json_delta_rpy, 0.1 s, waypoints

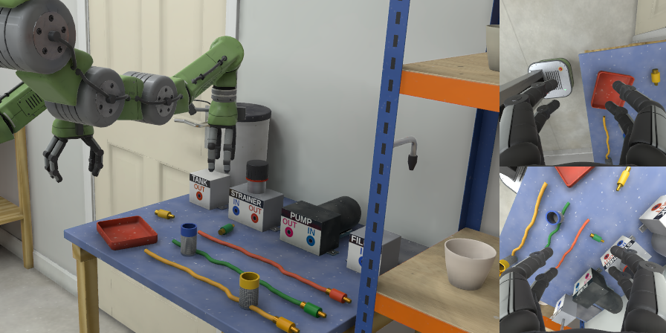R 654 -28 215, -1 0 -100, 76 65 -1, 86, tips 18 -52 147, 18 50 147, -18 50 147, -18 -50 147. L 400 228 170, 0 0 -100, 99 -15 0, 82, tips 18 53 147, 18 -46 147, -18 -46 147, -18 46 147. Base. Camera -358 -1096 667, 69 66 -30, 70 -71 4

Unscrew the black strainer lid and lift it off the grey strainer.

{"right": {"position": {"x": 6.9, "y": 15.5, "z": -1.1}, "rotation": {"roll": 0.0, "pitch": -0.4, "yaw": -15.0}, "grip": 0.47, "thumb": {"thumb_x": 0.0, "thumb_y": 12.0, "thumb_z": 1.0}, "index": {"index_x": 0.0, "index_y": -25.0, "index_z": -2.0}, "middle": {"middle_x": 0.0, "middle_y": -25.0, "middle_z": -2.0}, "ring": {"ring_x": 0.0, "ring_y": 25.0, "ring_z": -2.0}}, "left": {"position": {"x": 46.9, "y": 11.3, "z": 14.1}, "rotation": {"roll": -0.1, "pitch": -0.4, "yaw": 24.5}, "grip": 0.51, "thumb": {"thumb_x": 0.0, "thumb_y": -9.0, "thumb_z": 0.0}, "index": {"index_x": 0.0, "index_y": 10.0, "index_z": 0.0}, "middle": {"middle_x": 0.0, "middle_y": 10.0, "middle_z": 0.0}, "ring": {"ring_x": 0.0, "ring_y": -10.0, "ring_z": 0.0}}, "base": {"forward": -0.2, "left": 0.2, "turn_left": 0.0}}
